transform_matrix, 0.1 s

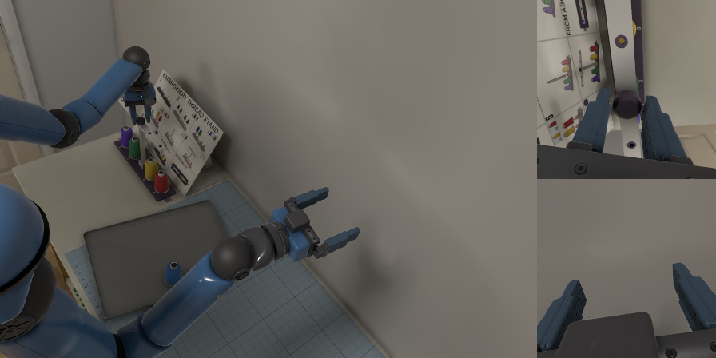R 614 -309 574, 98 -17 9, -17 -99 0, 94. L 588 465 239, 0 -1 -100, -96 27 0, 34. Base. Camera 111 -554 1198, 52 45 -73, 77 -62 17
right matrix: -0.085 -0.170 0.982 0.614 0.013 -0.985 -0.170 -0.309 0.996 -0.001 0.087 0.574; gripper: 0.094
left matrix: -0.268 -0.963 -0.002 0.588 -0.963 0.268 -0.006 0.465 0.007 0.000 -1.000 0.239; gripper: 0.034
base: 0.000 0.000 0.000

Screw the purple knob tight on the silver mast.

right matrix: -0.086 -0.170 0.982 0.614 0.013 -0.985 -0.170 -0.309 0.996 -0.001 0.087 0.574
left matrix: 0.207 -0.978 -0.007 0.587 -0.978 -0.207 -0.004 0.466 0.003 0.008 -1.000 0.239
